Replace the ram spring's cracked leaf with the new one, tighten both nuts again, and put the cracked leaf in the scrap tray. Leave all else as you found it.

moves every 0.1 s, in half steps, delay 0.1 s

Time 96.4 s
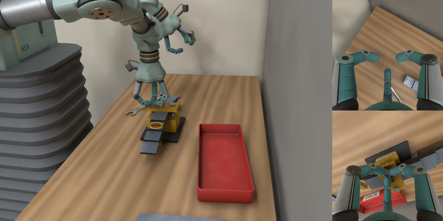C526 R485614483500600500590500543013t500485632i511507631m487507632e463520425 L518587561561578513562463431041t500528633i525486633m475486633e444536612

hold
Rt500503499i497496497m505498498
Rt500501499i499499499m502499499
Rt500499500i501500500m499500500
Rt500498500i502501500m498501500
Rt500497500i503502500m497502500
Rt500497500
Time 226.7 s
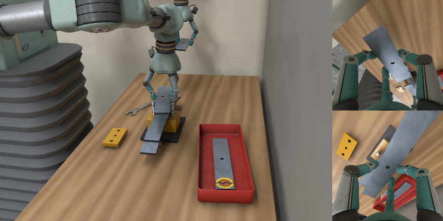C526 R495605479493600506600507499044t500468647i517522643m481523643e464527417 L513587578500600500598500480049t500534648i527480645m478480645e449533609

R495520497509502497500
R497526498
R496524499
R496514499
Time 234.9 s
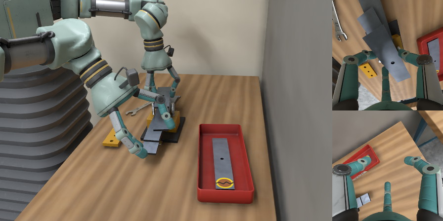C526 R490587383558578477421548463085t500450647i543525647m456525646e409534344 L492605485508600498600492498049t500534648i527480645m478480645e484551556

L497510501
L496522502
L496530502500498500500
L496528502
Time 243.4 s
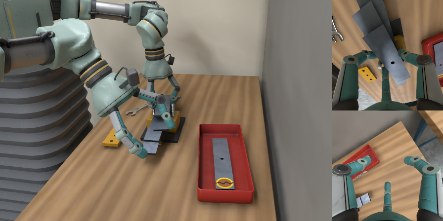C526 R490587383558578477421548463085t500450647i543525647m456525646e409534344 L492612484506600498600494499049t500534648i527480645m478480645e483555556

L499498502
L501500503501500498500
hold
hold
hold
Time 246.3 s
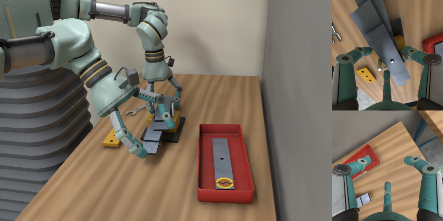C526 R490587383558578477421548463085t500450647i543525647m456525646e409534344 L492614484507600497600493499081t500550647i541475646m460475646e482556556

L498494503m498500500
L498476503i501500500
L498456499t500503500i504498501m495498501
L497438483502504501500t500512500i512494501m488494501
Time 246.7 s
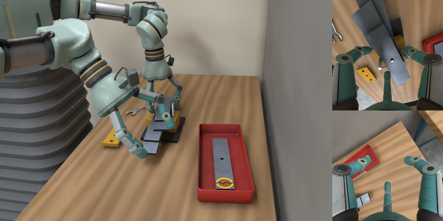C526 R490587383558578477421548463085t500450647i543525647m456525646e409534344 L492612484506600497600493499084t500551647i543475646m458475646e483556556

L494436462503510502500t500514500i513493500m487493500
L488454427506520506500
L485480402505526508500
L486520405503526509500
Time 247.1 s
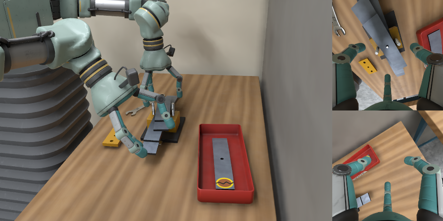C526 R490587383558578477421548462085t500450647i543525647m456525646e409534344 L491603476504600499600496491112t500564647i555468647m445468647e485548549

L489550429503520507500
L492570464
L496570488
L496554502
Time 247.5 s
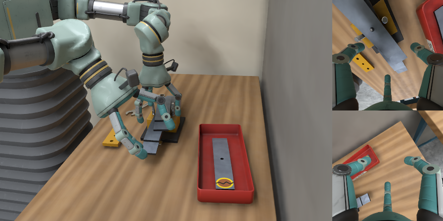C526 R490587383558578477421548463085t500450647i543525647m456525646e409534344 L489612464500600501598500480114t500565647i556467647m444467646e486551534

L498532503
L499512502
L499504502i501501500
hold
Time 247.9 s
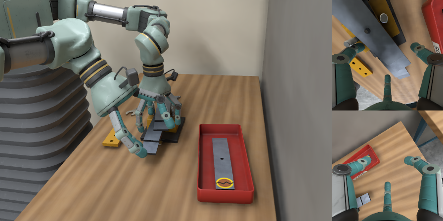C526 R490587383558578477421548462085t500450647i543525647m456525646e409533344 L489618464500600501598500480114t500565647i556467647m444467646e485556534

Li501501500
hold
Lt500496500i497503500m504503500
L497496505499502502500t500488500i490506500m511507500
Li490506500
L497496505497502501500t500492500i490506500m511506500
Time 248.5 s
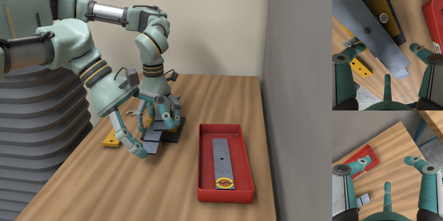C526 R490587383558578477421548463085t500450647i543525647m456525646e409534344 L489618464500600501598500480105t500560647i552470647m448470646e485557534

Lt500496500i490506500m511506500
L496498502t500497500i490506500m511506500
L494498501t500495500i490506500m509505500
Lt500493500i496503500m504502500
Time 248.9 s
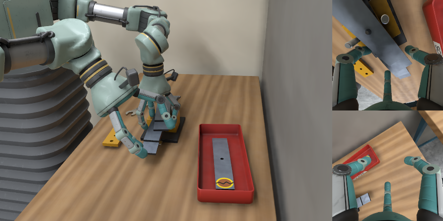C526 R490587383558578477421548463085t500450647i543525647m456525646e409534344 L489618464500600500598500479080t500552647i541476647m461478646e485557535

L496496502t500489500i496503500m503502500
L496496502t500499499i498502499
L495496504t500495499i491507498m509505498
L493498503t500490497i483511495m516509495
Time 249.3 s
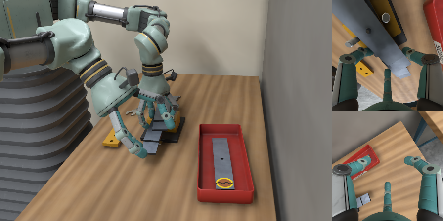C526 R490587383558578477421548463085t500450647i543525647m456525646e409534344 L488618464500600499598500479069t500545647i537478647m466480646e485557535

Lt500485497i480513493m519511493
L495498504t500485497i485510495m513510495
Lt500497501i509497503m488496503
L498496503t500497501i514496504m483494505
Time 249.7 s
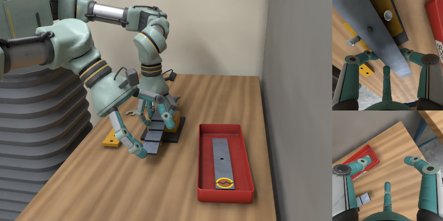C526 R490587383558578477421548463085t500450647i543525647m456525646e409534344 L487618464500600499598500479046t500541646i522484643m481486643e485557535

L495496504t500496501i516496504m481493504
Li511498502m491497502
L495498504t500496500i504500501m499500500
Li498501499m503501499
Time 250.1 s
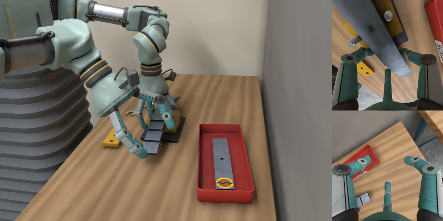C526 R490587383558578477421548463085t500450647i543525647m456525646e409534344 L487617464500600499598500479067t500540647i537480648m463480647e485557535

Lt500494499i491504498m508503498
Lt500493498i489505497m509504498
Lt500492498i491505498m508505499
Lt500496499i499502500m499502500
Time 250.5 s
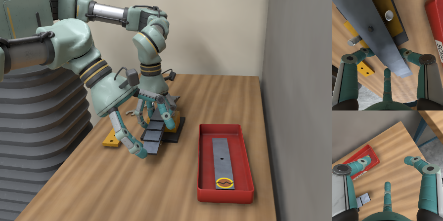C526 R490587383558578477421548463085t500450647i543525647m456525646e409534344 L487618464500600499598500479060t500539647i532481646m468481646e485557535

Lt500499500i503500501m496500501
hold
Li502500500m498500500
Lt500499500i499500500m501501500
Lt500501500m501500500
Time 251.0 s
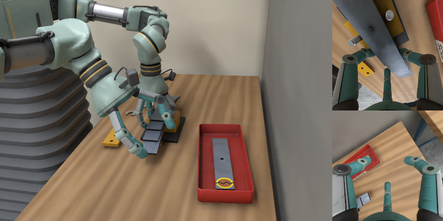C526 R490587383558578477421548463085t500450647i543525647m456525646e409534344 L487618465500600499598500479061t500539647i532480647m467480647e485557535

Lt500502500i501499500m500499500
Lt500503500i502499500m498499500
Lt500504500i504498500m496498500
Lt500507500i509496500m492496500
hold
Lm494498500
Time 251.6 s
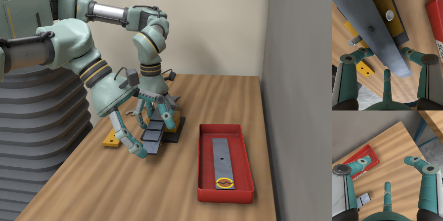C526 R490587383558578477421548463085t500450647i543525647m456525646e409534344 L487618465500600499598500479073t500546647i537478647m463477647e485557535

hold
hold
hold
R498478503t500498500i502501500m499501500 L499476502
R496462507 L498454503
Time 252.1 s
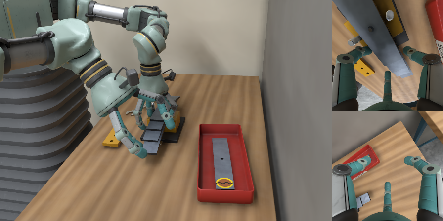C526 R490587383558578477421548463085t500450647i543525647m456525646e409534344 L487618465500600499598500479080t500548647i541476647m459476647e485557535

R487462527504504505500 L501428510501502498500
R475482553509508508500 L504418524501504496500
R464508581515510514500 L512430551502508489500
R458528597515514517500 L523454582503512485500e500460569
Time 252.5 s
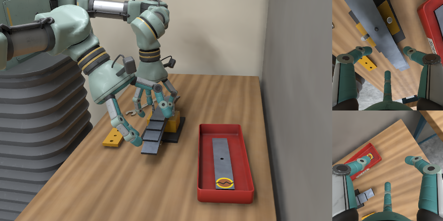C526 R487582388555581479418547467088t500448647i545526647m456526646e411531345 L488606466502600500597498478080t500548647i541476647m459476647e486550536

R454538606517514518500 L530480608506514480500e493474591
R453542608517516518500 L534492620507518478500e487476601
R453542605517516521500 L534494623508518477500e480478604
R453542605517516521500 L534490623510518478500
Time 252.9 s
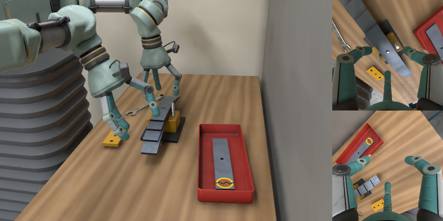C526 R479589407544588483411540479088t500448647i545526647m456526646e423532352 L494602485514599502594488469080t500548647i541476647m459476647e485543551

R454542604516516520500 L534482623510518478500
R451542604516518520500 L534478623511518476500
R451542604515518521500 L534474620511518476500
R451542604515518521500 L534472620513518477500
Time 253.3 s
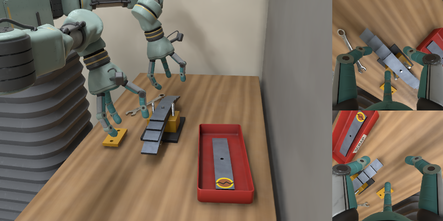C526 R471597425531594488405530492088t500448647i545526647m455526646e437537363 L500599507528596506587477457080t500548647i541476647m459476647e480538571

R453542605513518520500 L534470620513518477500
R454542604513518520500 L534470620513516477500
R454542604513518520500 L534470620514516478500
R452542603512518522500 L534470620514516478500
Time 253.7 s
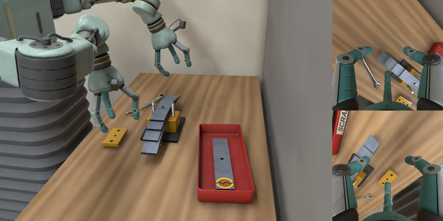C526 R462605444517598493402518505088t500448647i545526647m455526646e448546377 L507594528542590509578469446080t500548647i541476647m459476647e469534589

R452544603512518522500 L533470617514516478500
R454544596510516521500 L533470615514516478500
R462548576509514515500 L530472603515514481500
R474550550505510510500 L524474587514510483500
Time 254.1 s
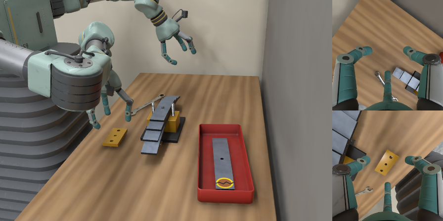C526 R454614462503600498401504516088t500448647i545526647m455526646e455558392 L514590550554583511568464436080t500548647i541476647m459476647e454533605

R487544523 L517480561510508488500
R493532507 L509486537505504492500
R498518499 L505492518
L500496507501500498500
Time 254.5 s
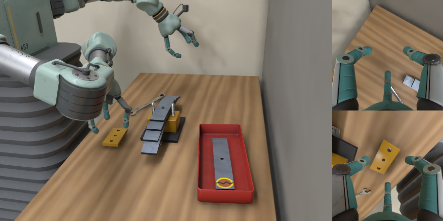C526 R451621467500600499402500520088t500448647i545526647m455526646e454567398 L517587561560579513562463431080t500548647i541476647m459476647e445534612

hold
hold
L497496498
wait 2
R498498496 L498496496
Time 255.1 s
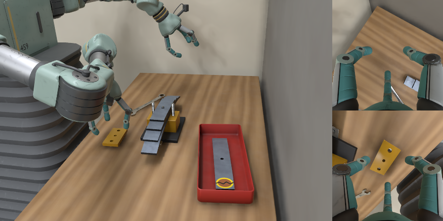C526 R452622467500600499402500520088t500448647i545526647m455526646e454567398 L518587562560579513562464431080t500548647i541476647m459476647e444534612

R497498493 L497496493
L497496493
hold
L498496496
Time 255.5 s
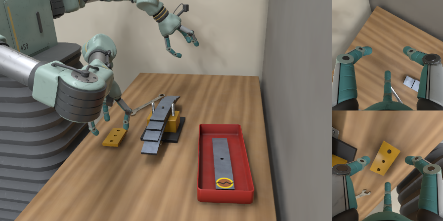C526 R451622467500600499402500520088t500448647i545526647m455526646e454567397 L518587561560579513562464431080t500548647i541476647m459476647e444534612

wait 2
R498500499502500501500
R498504499
R497508498
R496510499
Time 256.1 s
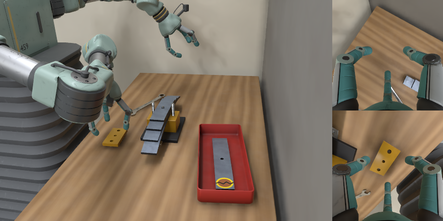C526 R452622467500600500402500520088t500448647i545526647m455526646e453568397 L518586561560579513562464431080t500548647i541476647m459476647e445534612

R497512501
R497512501
R498512499e501498498
R498510499e504492498
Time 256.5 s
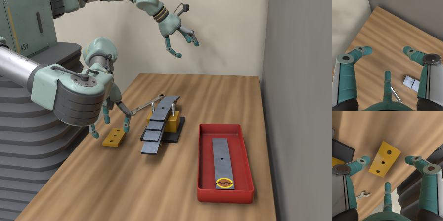C526 R451625467499600500402499520088t500448647i545526647m455526646e453569397 L518586561561579513562464431080t500548647i541476647m459476647e445534612

R499510497e503492495
R498510499e499500497
R498512499e497506498
R498512499e497508498
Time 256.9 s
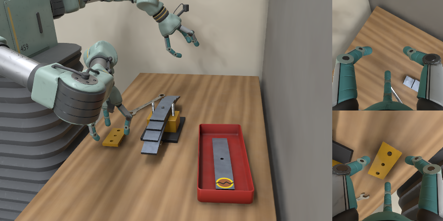C526 R451627467500600500402500520088t500448647i545526647m455526646e453568397 L518586561560579513562464431080t500548647i541476647m459476647e445534612

R497512498
R497512498
R496510499
R497510501
